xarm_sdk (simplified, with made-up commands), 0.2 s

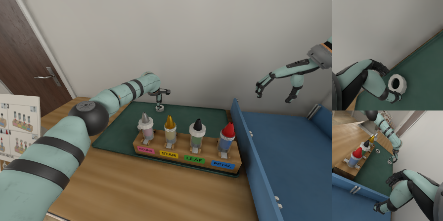R 625 -211 1071, 0 0 -100, 37 93 0, 57, tips 13 4 104, 18 74 105, 3 74 105. L 790 227 902, 0 0 -100, -98 -18 0, 58, tips 13 -4 105, 18 -74 105, 3 -75 105. Base. Head 14 21. Camera 223 23 1275, 79 23 -57, 24 -97 -6
right.set_servo_cartesian([624.9, -211.3, 1070.8, -180.0, -0.2, 158.4])
right.set_gripper_position(600)
right.move_thumb(12.8, 4.4, 104.3)
right.move_index(17.9, 73.9, 105.4)
right.move_middle(3.5, 73.9, 104.8)
left.set_servo_cartesian([789.5, 227.1, 901.5, 179.9, 0.1, -79.9])
left.set_gripper_position(609)
left.move_thumb(12.8, -4.3, 104.8)
left.move_index(17.5, -74.3, 105.5)
left.move_middle(3.3, -75.1, 105.4)
base.move(0.0, 0.0, 0.0)
head.move(14.2, 20.7)

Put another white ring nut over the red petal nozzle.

right.set_gripper_position(601)
right.move_thumb(13.2, 4.5, 104.4)
right.move_index(18.0, 73.7, 105.4)
right.move_middle(3.5, 73.7, 104.8)
left.set_servo_cartesian([789.2, 226.2, 898.0, 179.8, 0.1, -80.0])
left.set_gripper_position(612)
left.move_thumb(12.9, -4.1, 104.8)
left.move_index(17.5, -74.4, 105.5)
left.move_middle(3.3, -74.8, 105.0)
base.move(0.1, 0.0, 0.0)
head.move(14.2, 20.6)
